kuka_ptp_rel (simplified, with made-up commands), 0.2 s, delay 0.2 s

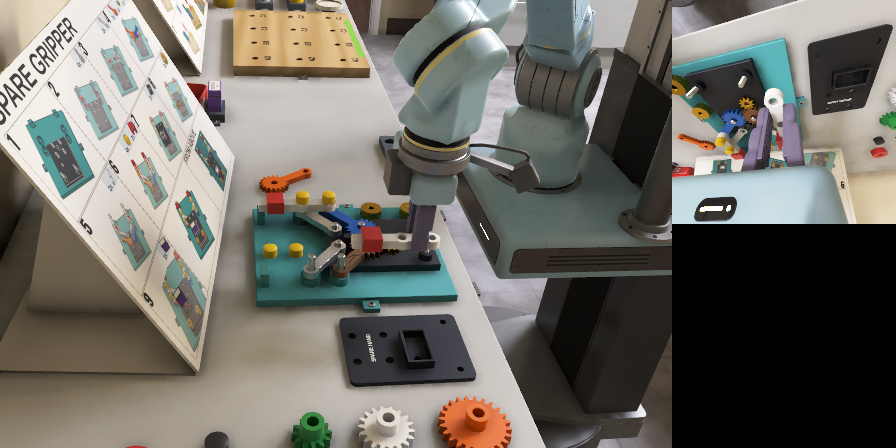R joints -49 34 7 84 -25 73 37, 396 451 931, 1 0 -100, 0 100 0, 13. Torso joints 416. Camera 583 1030 1337, -14 -82 -55, -99 12 7

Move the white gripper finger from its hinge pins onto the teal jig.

PTP_REL {A1 -0.26, A2 1.84, A3 -0.08, A4 2.42, A5 1.21, A6 -5.14, A7 2.31}
GRIP(7.2)
